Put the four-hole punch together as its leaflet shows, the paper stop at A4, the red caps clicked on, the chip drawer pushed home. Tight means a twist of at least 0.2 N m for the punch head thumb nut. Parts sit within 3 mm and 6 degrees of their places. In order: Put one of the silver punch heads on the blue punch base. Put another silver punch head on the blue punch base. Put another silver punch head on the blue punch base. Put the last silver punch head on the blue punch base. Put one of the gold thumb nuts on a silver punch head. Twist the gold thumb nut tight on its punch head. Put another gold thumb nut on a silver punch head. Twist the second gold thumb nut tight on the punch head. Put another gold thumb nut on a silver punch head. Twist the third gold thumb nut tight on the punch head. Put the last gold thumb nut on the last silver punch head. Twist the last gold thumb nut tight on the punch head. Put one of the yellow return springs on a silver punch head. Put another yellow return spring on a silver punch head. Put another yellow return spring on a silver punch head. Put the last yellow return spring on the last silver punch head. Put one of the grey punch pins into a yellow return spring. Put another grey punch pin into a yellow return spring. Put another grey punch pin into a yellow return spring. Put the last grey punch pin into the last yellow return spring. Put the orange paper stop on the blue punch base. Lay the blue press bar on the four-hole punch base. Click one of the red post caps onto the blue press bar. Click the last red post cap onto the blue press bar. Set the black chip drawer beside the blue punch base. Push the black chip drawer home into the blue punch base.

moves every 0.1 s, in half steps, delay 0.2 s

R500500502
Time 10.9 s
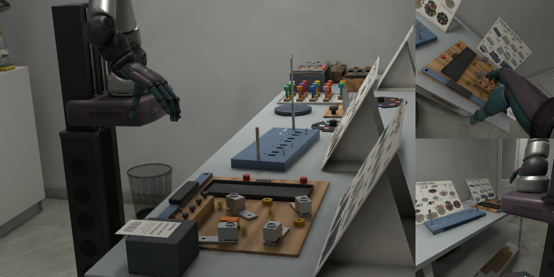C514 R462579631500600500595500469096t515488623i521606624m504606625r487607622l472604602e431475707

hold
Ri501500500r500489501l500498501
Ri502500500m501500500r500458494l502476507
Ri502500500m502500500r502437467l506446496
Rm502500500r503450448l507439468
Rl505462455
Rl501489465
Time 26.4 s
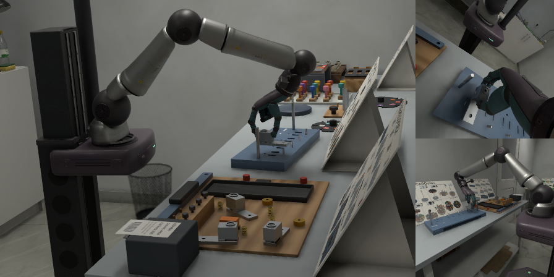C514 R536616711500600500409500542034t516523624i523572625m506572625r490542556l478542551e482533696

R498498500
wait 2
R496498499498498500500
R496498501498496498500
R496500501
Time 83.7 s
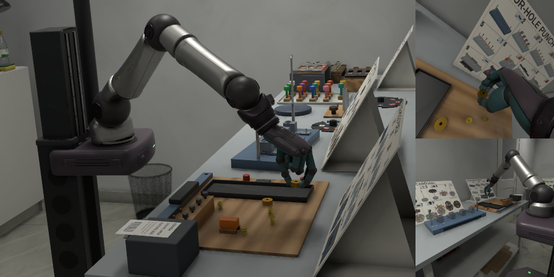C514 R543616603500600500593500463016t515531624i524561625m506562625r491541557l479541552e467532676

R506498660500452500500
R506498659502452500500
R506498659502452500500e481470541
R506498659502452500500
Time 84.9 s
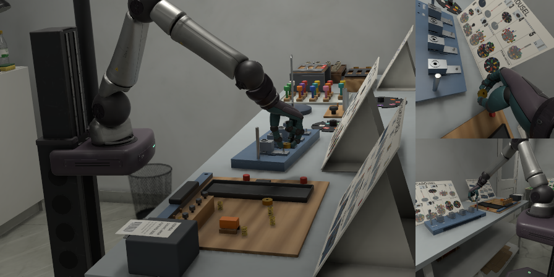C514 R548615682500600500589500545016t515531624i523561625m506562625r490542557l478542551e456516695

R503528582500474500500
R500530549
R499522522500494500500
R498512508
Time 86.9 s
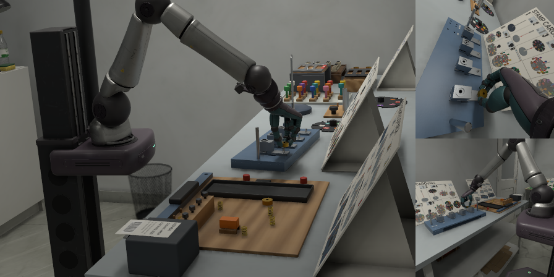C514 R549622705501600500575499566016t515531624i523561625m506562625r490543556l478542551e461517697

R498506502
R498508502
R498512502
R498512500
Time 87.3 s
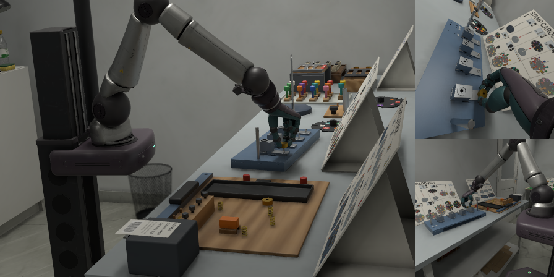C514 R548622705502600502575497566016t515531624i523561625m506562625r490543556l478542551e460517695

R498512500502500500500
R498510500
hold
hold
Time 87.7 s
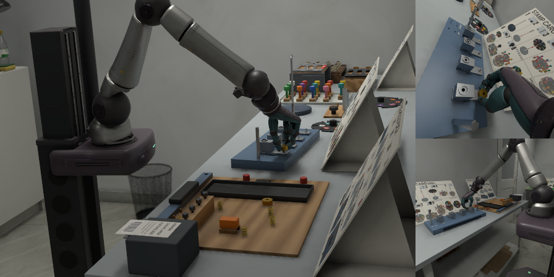C514 R548624705502600502575497566016t515531624i523561625m506562625r490543556l478542551e461518694

hold
Rt501514496i499492498m500492497
Rt500499500i500499500m500499500
Rt500498500i500502500m500502500
Rt500496500i499504500m500504500
Rt500492500i500509500m500508500r500499502l500499502
Ri500510499m500508499r500497503l500499504
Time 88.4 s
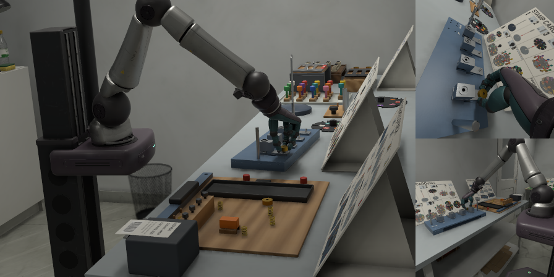C514 R548625705502600503575497566020t515529624i524562626m506564626r490543556l478542551e461518694

Rt500496500i500506499m501505499r500498506l500499503
Ri500501500m501501500r500499504l501499505
R502498500498500502500
R507498504493500507500r500500502l501499504
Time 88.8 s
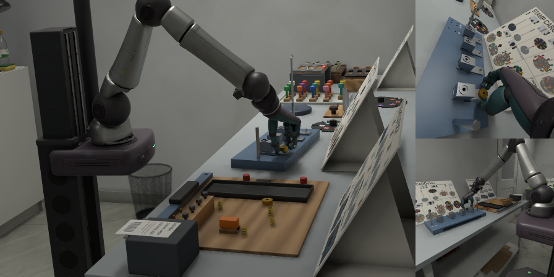C514 R548625705502600503575497566036t515522624i524572625m506572625r490540559l478540554e461518694

R507498516490500510500r500500502l500500502
R501498535r500500502
R503498546r500500502l500500501
R515498548r500500502
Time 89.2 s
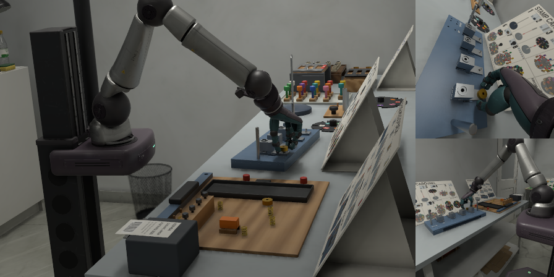C514 R549625706499600500575501566035t515522624i524571625m507572625r490540563l479539559e463518696

R534500535t501503500
R549500512t500504500
R548500487t499506500e534520503
R537498461t496506499
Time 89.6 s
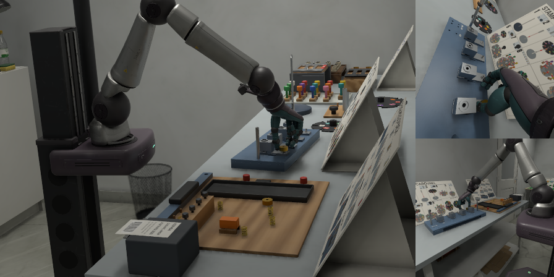C514 R551625713497600498575504566039t516518625i524571625m507572625r490540566l478539560e465518700

R513498448t493503499
R485500444t493499500
R461500459t495496501
R446500483t497493501
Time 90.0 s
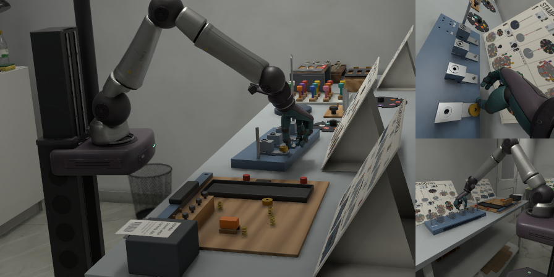C514 R558625710497600498575504566028t517528623i524571625m507572625r490540566l478539560e469521700

R449498512t499494501
R462498535t502495501
R486500546t503497500
R513500548t503499500
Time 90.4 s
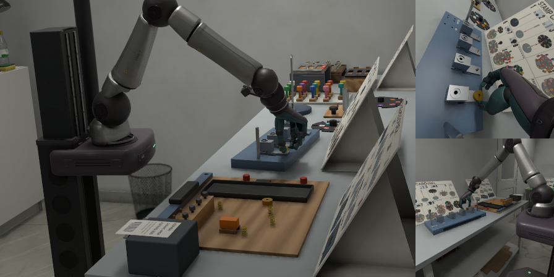C514 R551625706497600498575503566034t511523624i524571625m507572625r490540566l478539560e465519698

R534500534t503502500
R549498512t502504500
R548498487t500508499
R536498463t496509499
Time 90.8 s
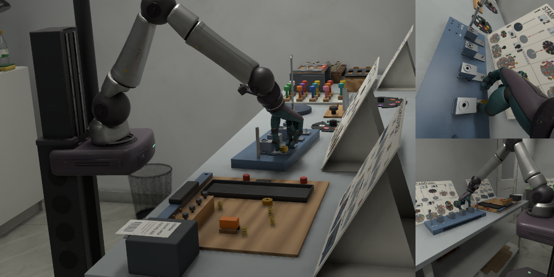C514 R551625713497600498575504566041t516515625i524571625m507572625r490540566l478539560e465518700

R513500446t492506499
R485500442t492501499
R462500457t493496500
R449500481t496493501
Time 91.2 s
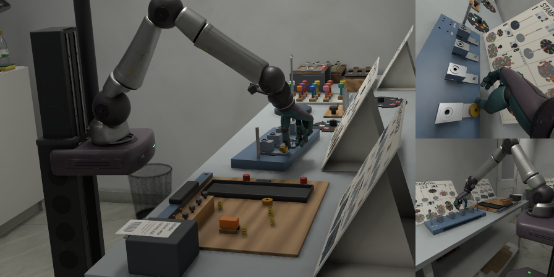C514 R557625710497600498575504566028t518528624i524571625m507572625r490540566l478539560e469521699

R449500510t499492501
R463498533t502494501
R486500546t503496501
R512498549t505499501
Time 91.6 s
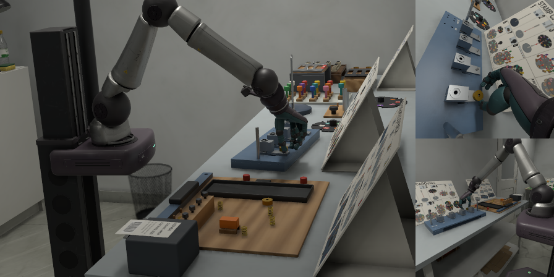C514 R551625706497600498575503566033t510524624i524571625m507572625r490540566l478539560e465519697

R534500534t504501500
R546500514t503506500
R548500487t501508499
R536498463t497509499
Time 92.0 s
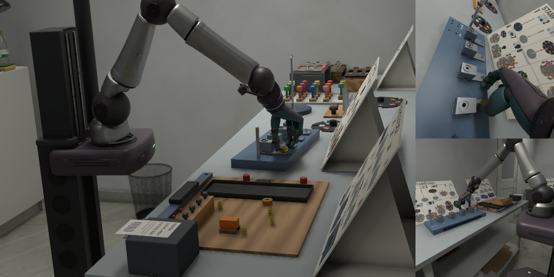C514 R551625713497600498575504566042t516514625i524571625m507572625r490540566l478539560e465518700

R515498446t493506499
R487500442t491501500
R464500456t493496501e480490488
R447500479t495492501
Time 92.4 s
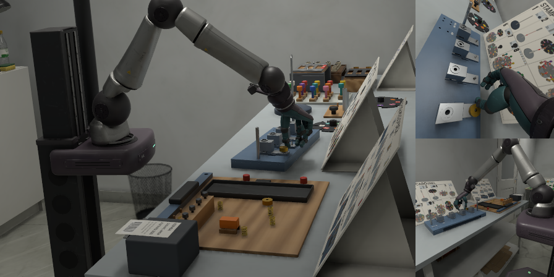C514 R557625710497600498575504566028t520528623i524571625m507572625r490540566l478539560e469521699

R447500509t499491501
R461500533t502493501
R486500548
R513498548t504499501
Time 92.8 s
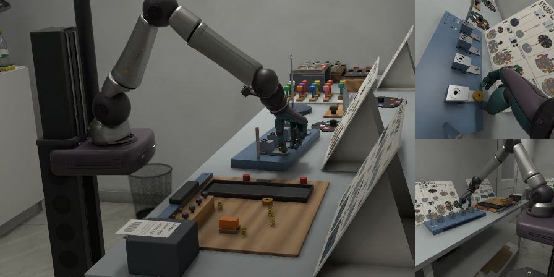C514 R551625705497600498575503566033t510523624i524571625m507572625r490540566l478539560e465519697

R534498534t503501500
R549498512t503505500
R548500487t500508499
R536498463t497509499
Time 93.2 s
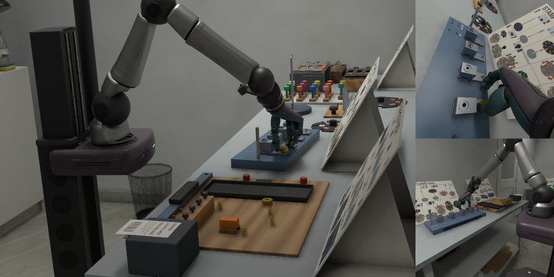C514 R551625713497600498575504566042t515515625i524571625m507572625r490540566l478539560e465518700

R515500446t493508499
R488500440t491502499
R464500456t491497500
R447500479t493492501
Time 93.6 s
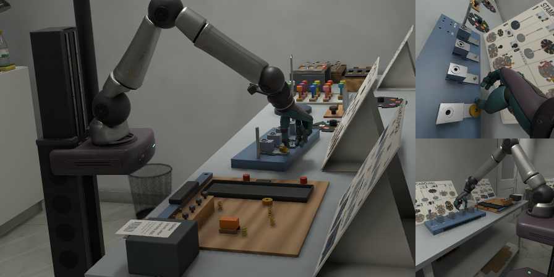C514 R557625711497600498575504566029t520528624i524571625m507572625r490540566l478539560e469521699

R449500498t497490502
Rt501490502
R483500503t505493501
Rt504498500
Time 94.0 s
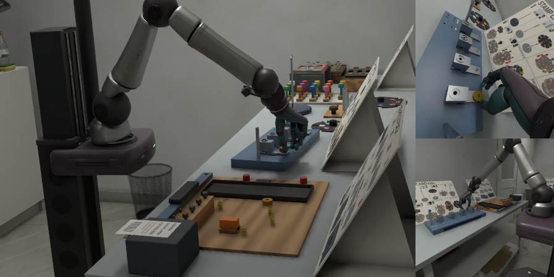C514 R551625705497600498575503565031t508525623i524571625m507572625r490540566l478539560e465519697

Rt503502500
Rt502503500
R497498504
R494498519
R494500538
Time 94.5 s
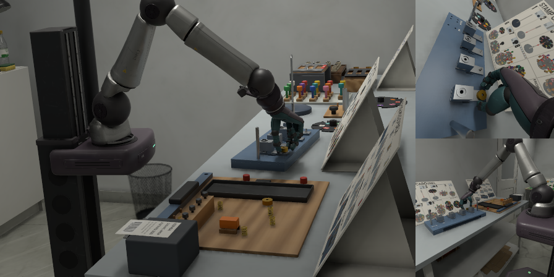C514 R549626706497600498575503566035t514522624i524571625m507572625r490540566l478539560e464518697

R507500546
R524500544
R542500523
R549500502t500506499
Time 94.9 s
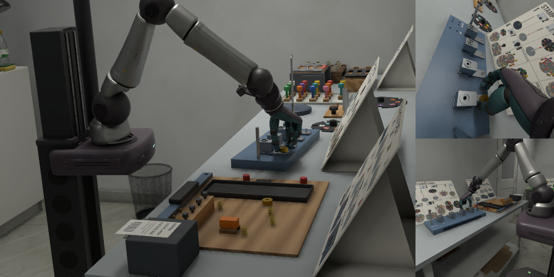C514 R549626710497600498575504566037t514519625i524571625m507572625r490540566l478539560e464518699

R543498472
R528498453t494505499
R499500445t493501500
R474500450t493497501
